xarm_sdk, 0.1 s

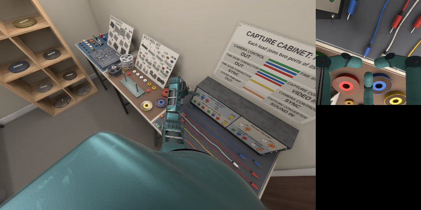R 545 269 925, 0 0 -100, -98 19 0, 26, tips 0 -22 137, 18 11 137, -18 11 137. Base. Camera 81 49 1614, 40 37 -84, 68 -73 0
arm.set_servo_cartesian([545.3, 269.3, 924.5, 179.9, 0.0, -101.0])
arm.set_gripper_position(151)
arm.move_thumb(0.0, -21.9, 136.9)
arm.move_index(18.4, 10.6, 136.7)
arm.move_middle(-18.4, 10.6, 136.7)
base.move(0.0, 0.0, 0.0)

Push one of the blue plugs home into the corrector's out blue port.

arm.set_servo_cartesian([543.6, 259.5, 902.4, 179.9, 0.0, -100.5])
arm.set_gripper_position(183)
arm.move_thumb(0.0, -23.7, 136.9)
arm.move_index(21.1, 12.5, 136.7)
arm.move_middle(-21.2, 12.5, 136.7)
